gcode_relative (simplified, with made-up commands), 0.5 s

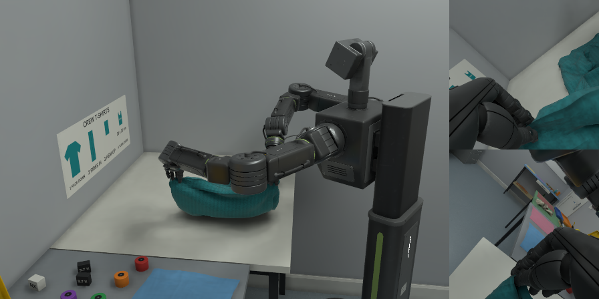R 209 237 178, -10 18 -98, -47 86 20, 0, tips 11 38 105, 19 43 106, 1 43 106, -11 38 102, -23 40 92. L 480 414 177, 22 -20 -96, -71 64 -29, 0, tips 12 -31 105, 18 -44 106, 4 -43 107, -11 -39 103, -24 -40 92. Base. Camera -566 1314 775, 64 -69 -34, -74 -67 -3

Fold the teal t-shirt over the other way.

T1 G91 G1 X17.5 Y-16.6 Z-0.1 A0.0 B0.0 C-4.3 S0.0
T2 G91 G1 X29.8 Y-38.2 Z-0.1 A0.2 B-0.3 C-4.5 S0.0
M100 (base) 0.0 0.0 4.3
